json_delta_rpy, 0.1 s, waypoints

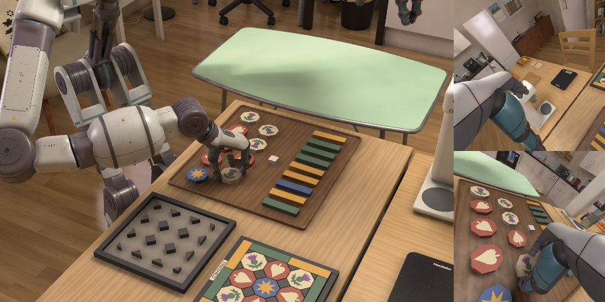R 523 19 29, 0 0 -100, 37 93 0, 33, tips 21 21 153, 21 95 155, 9 54 86. L 740 325 499, 0 0 -100, -100 0 0, 119, tips 22 14 152, 30 -130 154, 6 -130 154. Camera 1594 -889 1135, -62 52 -59, 65 76 -1

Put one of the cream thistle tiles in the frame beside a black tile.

{"right": {"position": {"x": -3.3, "y": -3.8, "z": 13.1}, "grip": 0.16, "thumb": {"thumb_x": 0.3, "thumb_y": 10.6, "thumb_z": -1.1}, "index": {"index_x": 1.1, "index_y": -9.9, "index_z": -1.0}, "middle": {"middle_x": 0.0, "middle_y": 0.1, "middle_z": -2.6}}, "left": {"position": {"x": -0.6, "y": -0.1, "z": 0.8}}}
